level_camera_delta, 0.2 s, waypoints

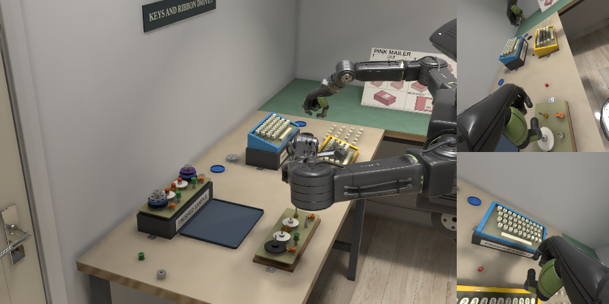R 329 690 1847, 0 100 0, -72 0 69, 9, tips 17 30 106, 18 65 108, 6 43 74, -10 40 66, -22 39 59. L 216 751 1358, 1 100 -1, 4 -1 -100, 12, tips 17 -28 106, 17 -66 108, 6 -44 74, -10 -40 66, -21 -39 60. Base. Camera 1687, 0 41 91, 100 0 0

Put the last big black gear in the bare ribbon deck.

R500500500500500500501t500500500i500500500m500500500r500501499l501500500 L511492552501507500501t500501500i500500500m500500499r500500500l500500500 B500500500
